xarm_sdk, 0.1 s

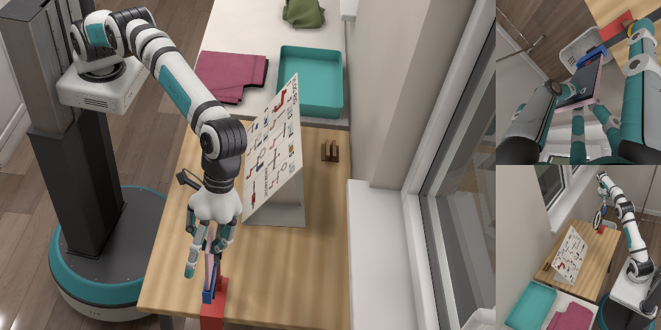R 563 -566 1152, -3 -28 -96, 99 12 -6, 3, tips 0 -11 146, 100 -32 140, 5 7 146, -6 7 146, -89 -29 145. Base. Camera 740 -1163 2045, -12 68 -72, 97 23 4
arm.set_servo_cartesian([562.8, -566.4, 1152.0, -176.3, 15.9, 97.8])
arm.set_gripper_position(18)
arm.move_thumb(0.0, -11.2, 146.2)
arm.move_index(99.7, -32.5, 140.1)
arm.move_middle(5.5, 7.0, 146.3)
arm.move_ring(-5.6, 6.8, 146.2)
arm.move_little(-89.1, -29.1, 144.9)
base.move(0.0, 0.0, 0.0)

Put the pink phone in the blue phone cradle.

arm.set_servo_cartesian([562.3, -566.5, 1147.0, -176.3, 16.0, 97.8])
arm.set_gripper_position(99)
arm.move_thumb(0.0, 15.8, 126.1)
arm.move_index(100.0, -32.6, 140.3)
arm.move_middle(-9.7, -13.4, 127.1)
arm.move_ring(10.3, -14.8, 126.9)
arm.move_little(-89.2, -29.2, 144.8)
base.move(-0.1, -0.1, 0.0)
